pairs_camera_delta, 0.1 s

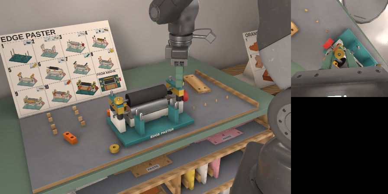R 109 -51 833, 4 88 47, -18 47 -86, 32. Base. Camera 1319, -4 -88 -48

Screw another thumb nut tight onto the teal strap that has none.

position x=+0 y=-1 z=+0 rotation rx=-1.0 ry=-22.9 rz=-12.4
